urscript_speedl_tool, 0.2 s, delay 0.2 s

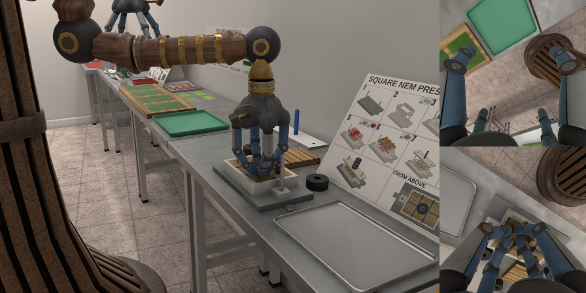R 90 350 830, 1 100 0, -16 0 99, 13, tips 0 -16 178, 17 0 178, 0 16 179, -15 0 179. L -319 99 1430, 0 100 0, 63 0 -77, 195, tips 0 110 179, 110 0 179, 0 -110 179, -110 0 179. Base. Camera 424, -1 34 94, 100 2 0

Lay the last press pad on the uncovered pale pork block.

speedl(in_tool([0.000, 0.000, 0.000, 0.00, 0.00, 0.00]), a=5) # right
rq_move(255) # right
set_thumb([0.000, 0.000, 0.000]) # right
set_index([0.000, 0.000, 0.000]) # right
set_middle([0.000, 0.000, 0.000]) # right
set_ring([0.000, 0.000, 0.000]) # right
speedl(in_tool([0.000, 0.000, 0.000, 0.00, 0.00, 0.00]), a=5) # left
rq_move(0) # left
set_thumb([0.000, 0.000, 0.000]) # left
set_index([0.000, 0.000, 0.000]) # left
set_middle([0.000, 0.000, 0.000]) # left
set_ring([0.000, 0.000, 0.000]) # left
set_base([0.000, 0.000, 0.00])
